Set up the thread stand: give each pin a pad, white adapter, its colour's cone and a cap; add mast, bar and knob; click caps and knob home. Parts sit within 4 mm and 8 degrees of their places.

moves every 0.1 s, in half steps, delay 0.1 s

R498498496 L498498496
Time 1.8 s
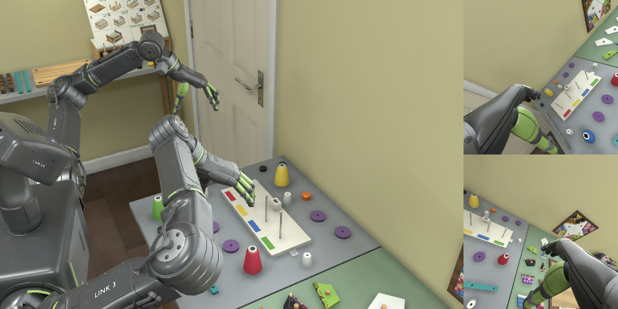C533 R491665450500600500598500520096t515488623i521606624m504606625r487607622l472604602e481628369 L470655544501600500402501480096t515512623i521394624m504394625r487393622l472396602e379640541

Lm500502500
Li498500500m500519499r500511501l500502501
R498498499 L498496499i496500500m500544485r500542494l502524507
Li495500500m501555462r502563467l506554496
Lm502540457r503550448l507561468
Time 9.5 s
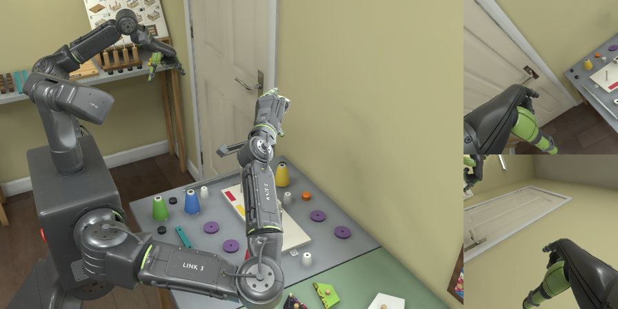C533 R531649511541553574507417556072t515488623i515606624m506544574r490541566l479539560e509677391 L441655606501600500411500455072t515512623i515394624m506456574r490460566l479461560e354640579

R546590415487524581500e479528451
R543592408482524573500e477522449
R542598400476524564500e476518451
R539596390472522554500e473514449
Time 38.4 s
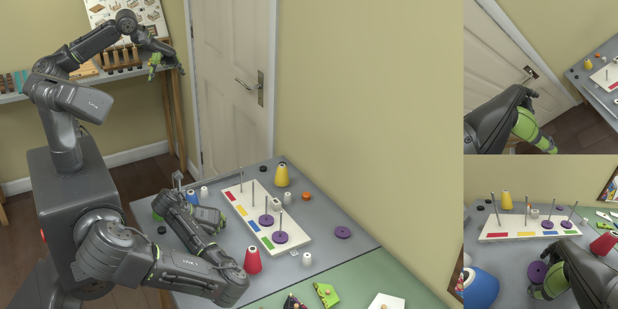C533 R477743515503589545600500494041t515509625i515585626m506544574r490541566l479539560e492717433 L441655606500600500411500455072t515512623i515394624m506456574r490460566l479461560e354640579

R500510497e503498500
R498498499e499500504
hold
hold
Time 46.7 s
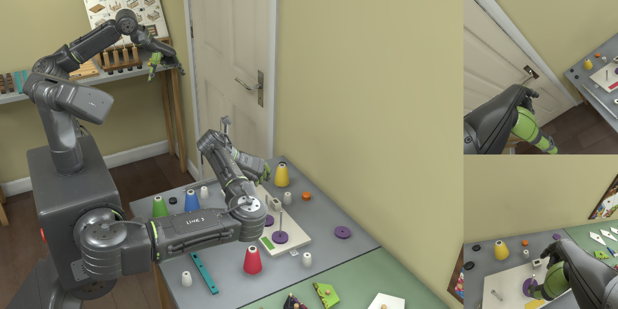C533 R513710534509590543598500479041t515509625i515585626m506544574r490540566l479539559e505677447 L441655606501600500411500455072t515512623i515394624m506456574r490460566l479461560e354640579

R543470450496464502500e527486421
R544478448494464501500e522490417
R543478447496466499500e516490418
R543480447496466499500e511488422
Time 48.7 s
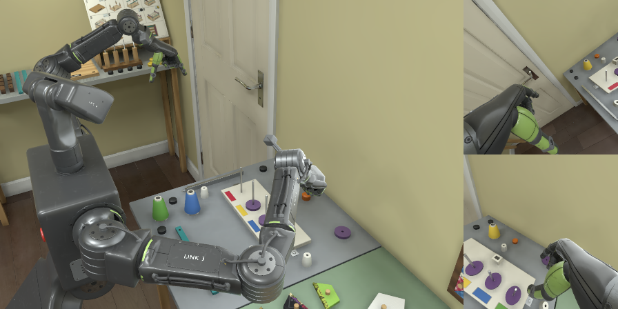C533 R543699497483595526584500554041t515509625i515586626m506544574r490540566l479539559e511671399 L444655605501600500410501456072t515512623i515394624m506456574r490460566l479461560e354640580

B499501444
B499501436
B499501434
B500501436
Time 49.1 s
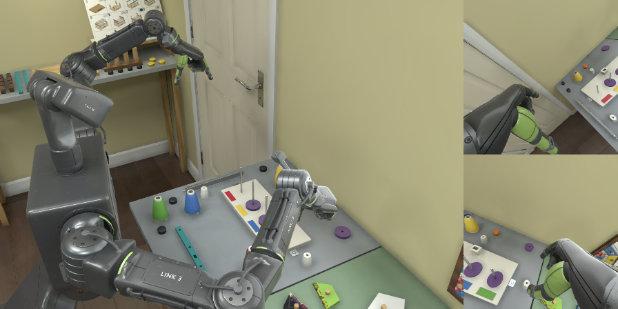C533 R547699472488595529592500539041t515509625i514586626m506544574r490540566l479539559e500671383 L468655596500600500404500473072t515512623i515394624m506456574r490460566l479461560e373640586

B500500444
B500500457
B499500474
hold
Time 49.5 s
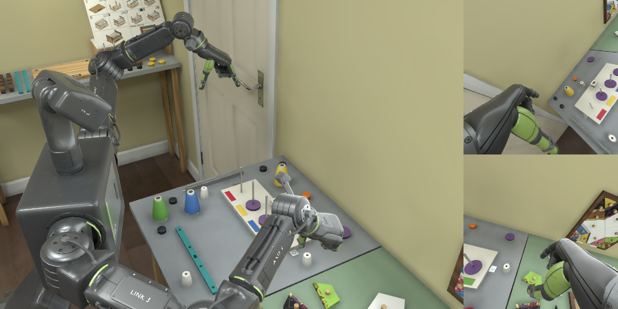C533 R548699449492595530597500525041t515509625i514586626m506544574r490540566l479539559e486671367 L488655584500600500401500488072t515512623i515394624m506456574r490460566l479461560e395640588

hold
hold
hold
hold
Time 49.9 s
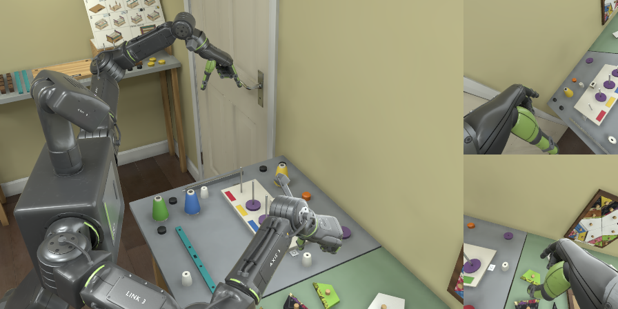C533 R547699449492595530597500524041t515509625i515586626m506544574r490540566l479539559e484671366 L488655583501600500401500488072t515512623i515394624m506456574r490460566l479461560e397640589

hold
hold
hold
hold
L500502497500502500500
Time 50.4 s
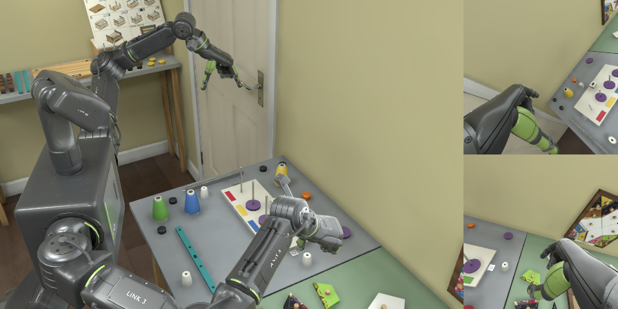C533 R547699449492595530597500524041t515509625i514586626m506544574r490540566l479539559e484671366 L488655583500600500401500488072t515512623i515394624m506456574r490460566l479461560e397640589

L503508495497504500500
L508518496494506501500e511514505
L510528497493510503500e517528510
L511540498490514503500e516536512
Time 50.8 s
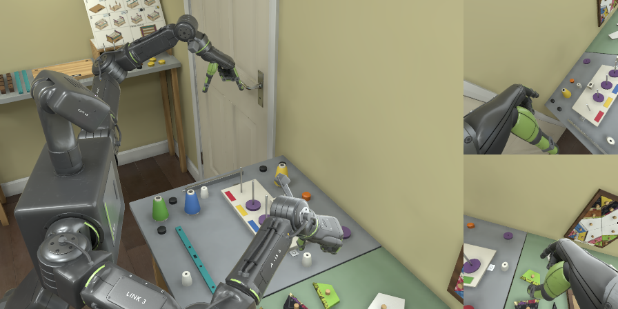C533 R547699449492595530597500524041t515509625i515586626m506544574r490540566l479539559e484671366 L490658583500600497400499492072t515512623i515394624m506456574r490460566l479461560e398642589

L510548500489514502500e514542512
L508554503486514502500e511552513
L501558508484512501500e509556511
L497564515483510500500e496560509
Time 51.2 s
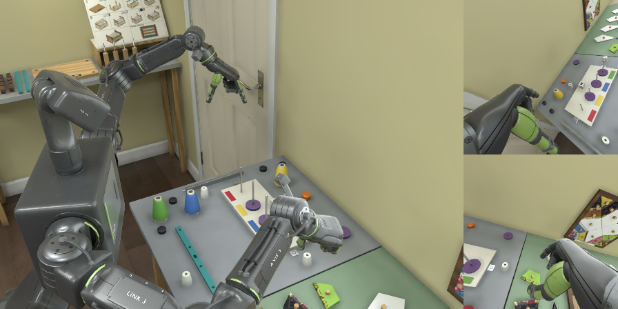C533 R547699449492595530597500524041t515509625i515586626m506544574r490540566l479539559e484671366 L492670583497599488400497502072t515512623i515394624m506456574r490460566l479461560e401651592

L489566522484508498500e490558507
L480566528484506498500
L472566532487504498500
Re503500500 L466562537490500497500e470546498
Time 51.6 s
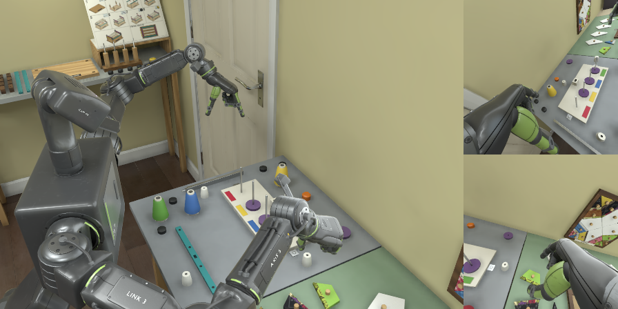C533 R547699449492595530597500524041t515509625i515586626m506544574r490540566l479539559e484671366 L489685589496597476400498508072t515512623i515394624m506456574r490460566l479461560e399663593

L462556539491498499500e463538496
L458548539493496500500e462526495
L457540536494494498500e463524493
L461530531e470520494
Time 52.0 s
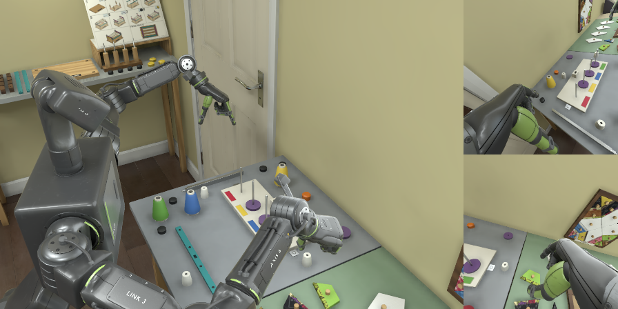C533 R547699449492595530597500524041t515509625i514586626m506544574r490540566l479539559e484671366 L481697597498595470400500506072t515512623i515394624m506456574r490460566l479461560e392672592

L468522524498496499500e475512494
L476514517
L484508508
L494500501
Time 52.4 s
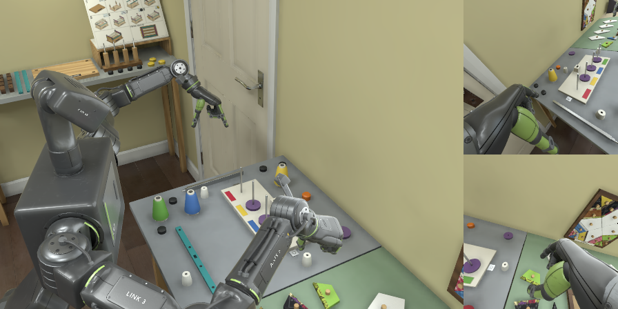C533 R547699449492595530597500524041t515509625i515586626m506544574r490540566l479539559e484671366 L474702603499595469400500503072t515512623i515394624m506456574r490460566l479461560e386675591

hold
L500496497500498500500
hold
hold
hold
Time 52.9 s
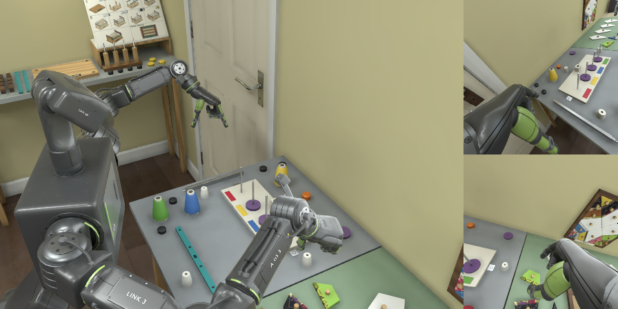C533 R547699449492595530597500524041t515509625i515586626m506544574r490540566l479539559e484671366 L474702603500595469400500502072t515512623i515394624m506456574r490460566l479461560e385676591

Le507512500
L497496500e508522499
L497496500e510520500
L497498498502500501500e507522497
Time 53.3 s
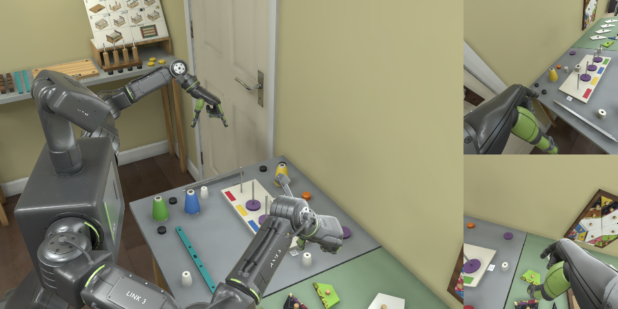C533 R547699449492595530597500524041t515509625i515586626m506544574r490540566l479539559e484671366 L474702603500595469400500502072t515512623i515394624m506456574r490460566l479461560e386678591

L497496498e510524497
Le514524498
Le512526496
Le515528496
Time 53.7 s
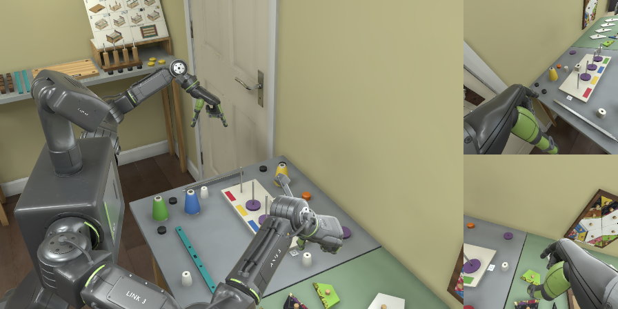C533 R547699449492595530597500524041t515509625i514586626m506544574r490540566l479539559e484671366 L474702603499595469400500502072t515512623i515394624m506456574r490460566l479461560e388683590

L496496499e518528496
Le518526496
Le522530493
L500496497t500496501i500504501e525530493
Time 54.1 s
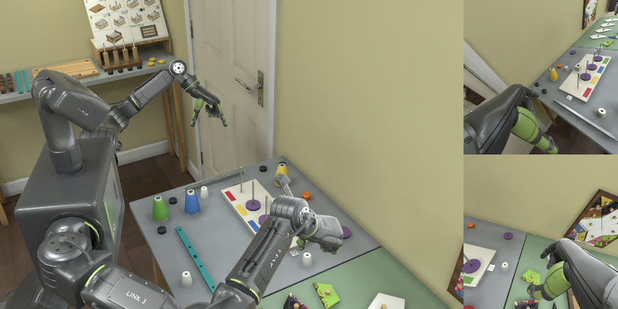C533 R547699449492595530597500524041t515509625i514586626m506544574r490540566l479539559e484671366 L474702603499595469400500502072t515512623i515394624m506456574r490460566l479461560e392689589

L510488490500498500500t500488501i500511501e521514498
L522482476500496500500t500488501i500513501e512494504
L542490458500494500500t500487500i500513500
L561504442497490500500t500489500i500506500
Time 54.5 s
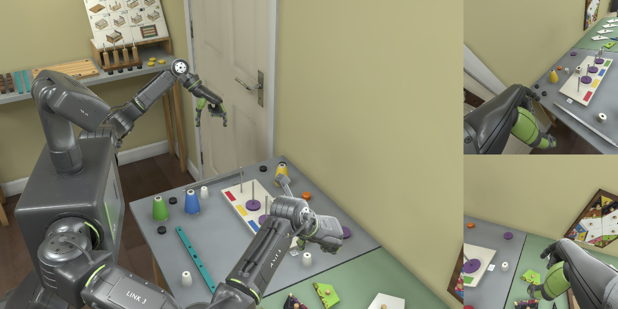C533 R547699449492595530597500524041t515509625i515586626m506544574r490540566l479539559e484671366 L480700598500595469400500500051t515499624i515409625m506456574r490460566l479461560e397691589

L571518435496488499500t500494500i500506500
L575526433497488498500t500496500i500505500l500500499
L576528431497488498500t500489500i500513500m500500498r500499498l500500498
L572526433496488499500t500496500i500504500m500501500r500499500l500500499e534476507
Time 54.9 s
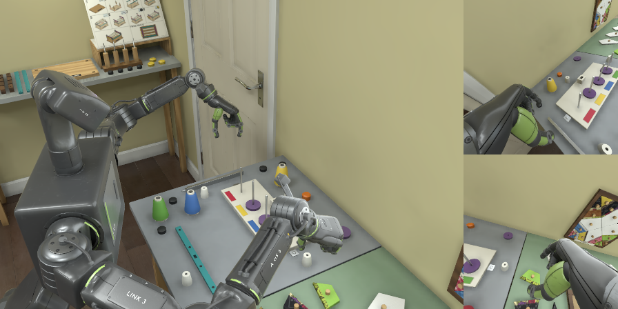C533 R547699449492595530597500524041t515509625i515586626m506544574r490540566l479539559e484671366 L496705584502594466400499492038t515490624i515418625m506456573r490460566l479461559e400685591

L571528435496486499500t500501500i500497500m500500501l500500501e551510497
L574528434497486498500t500505500r500500501l500500501
L577528432497488498500
L576526431497490498500
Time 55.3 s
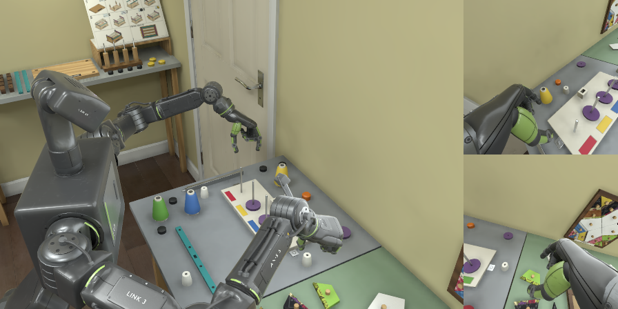C533 R547699449492595530597500524041t515509625i515586626m506544574r490540566l479539559e484671366 L510711572505593464401499484039t515490624i515416625m506456574r490459566l479461560e410688590

L575526433497490498500
L575526433498488499500
L575526433498488499500
L575526433498488496500
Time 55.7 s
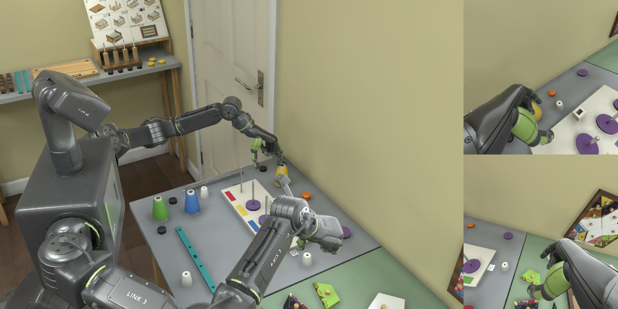C533 R547699449492595530597500524041t515509625i515586626m506544574r490540566l479539559e484671366 L527717557508592463403499476040t515491624i515415625m506456574r490460566l479461560e427699583

L575526433498488496500
L572526433497488498500
L574528434497488498500
L574528434498488499500
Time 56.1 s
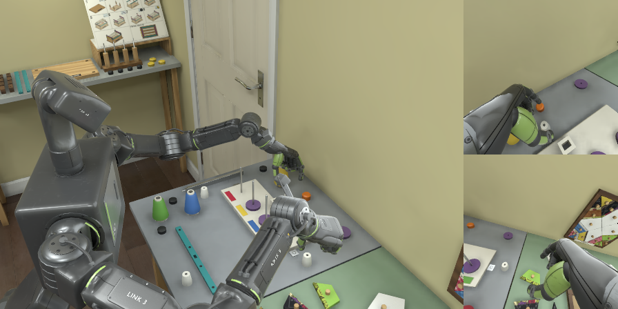C533 R547699449492595530597500524041t515509625i515586626m506544574r490540566l479539559e484671366 L544723543512591461405499468040t515491624i515415625m506456574r490460566l479461560e442705572

L575526433498488499500
L574526434497488498500
L574526434498488496500
L575526436498488496500
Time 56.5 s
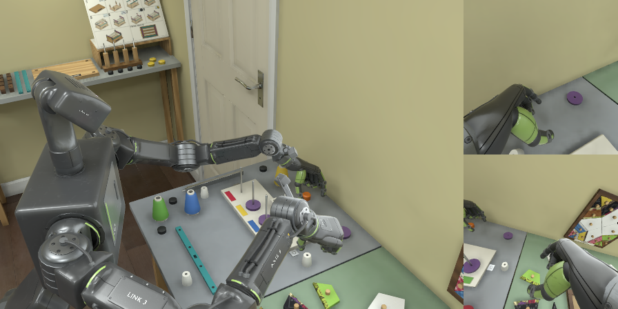C533 R547699449492595530597500524041t515509625i515586626m506544574r490540566l479539559e484671366 L561730528516590461408499461040t515491624i515415625m506456574r490460566l479461560e456707557

L572528436497488498500
L570530439497488498500
L556528452500490497500e545468434
L542524466500492497500e534468448
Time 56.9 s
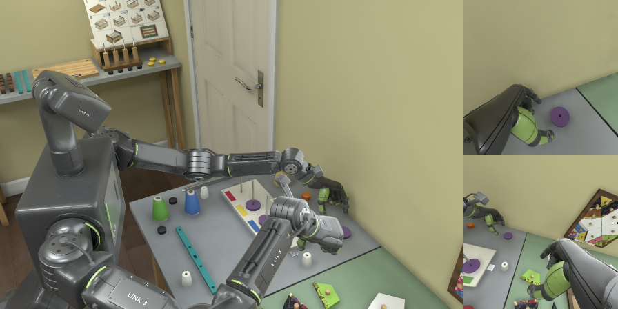C533 R547699448492595530597500524041t515509625i515586626m506544574r490540566l479539559e484671366 L577736514520590460411499454040t515491624i515415625m506456574r490460566l479461560e468703540

L524520483
L509518491
L500512500
hold
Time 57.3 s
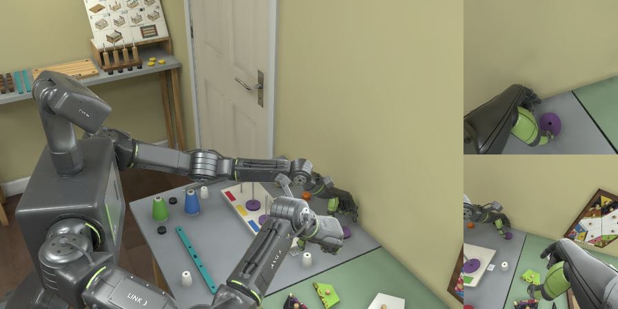C533 R547699448492595530597500524041t515509625i514586626m506544574r490540566l479539559e484671366 L582741510522589461413500452040t515491624i515415625m506456574r490460566l479461560e473699532

hold
hold
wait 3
L494496501
L494494501
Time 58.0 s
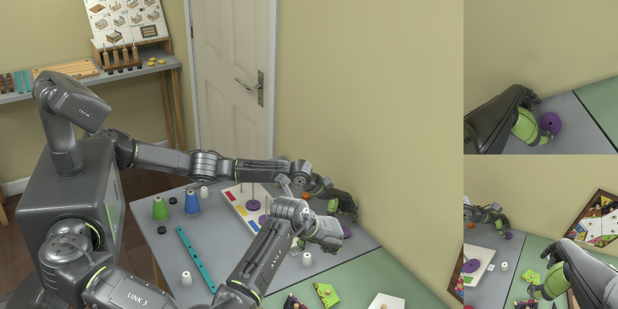C533 R547699448492595530597500524041t515509625i515586626m506544574r490540566l479539559e484671366 L582741510522589461413500451040t515491624i515415625m506456574r490460566l479461560e473699532

hold
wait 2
L497500498
L496502492
L493502490
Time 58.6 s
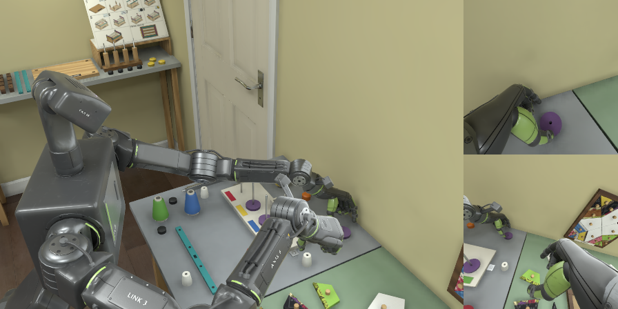C533 R547699448492595530597500524041t515509625i515586626m506544574r490540566l479539559e484671366 L581741510522589461413500451040t515491624i515415625m506456574r490460566l479461560e473700532

L493502490
L494502491
L496504492
L497506498
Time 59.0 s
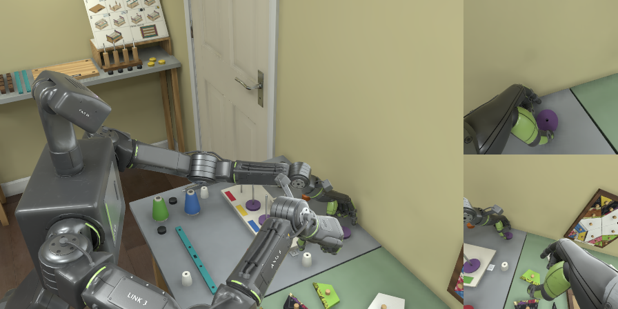C533 R547699448492595530597500524041t515509625i515586626m506544574r490540566l479539559e484671366 L581742508522589461413500451040t515491624i515415625m506456574r490460566l479461560e472701532

L497510500
L497508500
L497508500
L497508500
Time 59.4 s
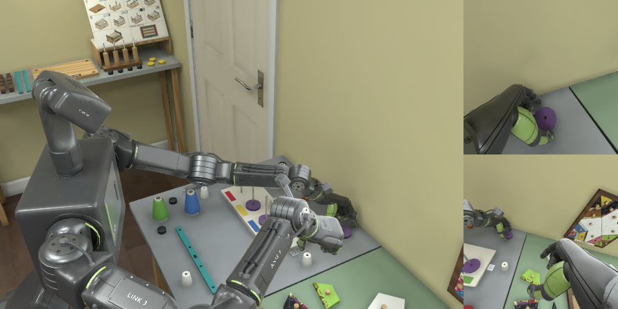C533 R547699448492595530597500524041t515509625i515586626m506544574r490540566l479539559e484671366 L581744508522589461413500451041t515491624i515415625m506456574r490460566l479461560e472701531

L497498500
Lt499499500
hold
hold
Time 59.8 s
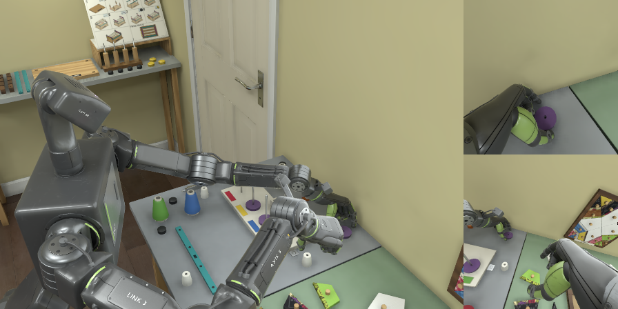C533 R547699448492595530597500524041t515509625i515586626m506544574r490540566l479539559e484671366 L581744508522589461413500452041t516492624i516415625m506456574r490460566l479461560e473701531

hold
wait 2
L497500500498498499500
Lt499499500
L497500500500500500500
